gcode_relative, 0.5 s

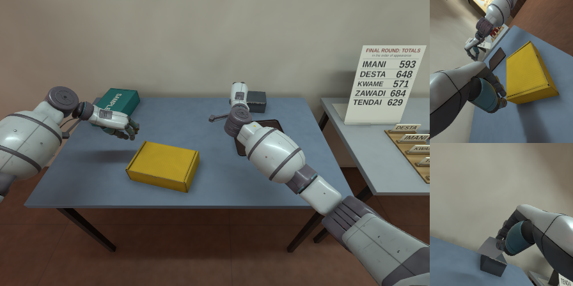R 892 -253 204, 70 -24 -67, 62 -26 74, 0, tips 21 48 153, 30 63 154, 6 66 154. L 778 229 155, 28 -13 -95, 8 99 -11, 3, tips 22 -46 153, 30 -70 155, 6 -70 154. Base. Head -10 47. Camera 131 -14 749, 67 -12 -73, -17 -98 0

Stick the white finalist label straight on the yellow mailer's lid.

T1 G91 G1 X-59.1 Y99.5 Z-0.9 A1.5 B-0.9 C-2.7 S0.0
T2 G91 G1 X0.0 Y0.0 Z0.0 A0.0 B0.0 C0.0 S3.3
